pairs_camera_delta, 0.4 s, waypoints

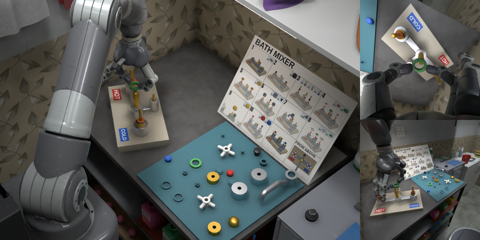R -147 -116 1794, -1 72 70, -84 -38 38, 30, tips 0 -29 158, 30 97 175, 0 24 160, -30 94 176. Base. Camera 1343, 0 -71 -71

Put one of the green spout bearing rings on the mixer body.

position x=-2 y=+6 z=+17 rotation rx=+0.6 ry=+0.2 rz=+0.2 grip=-15 thumb thumb_x=+0 thumb_y=+4 thumb_z=-2 index index_x=+0 index_y=+0 index_z=+0 middle middle_x=+0 middle_y=-5 middle_z=-2 ring ring_x=+0 ring_y=+3 ring_z=-1 | base forward=+0 left=+0 turn_left=+0.0
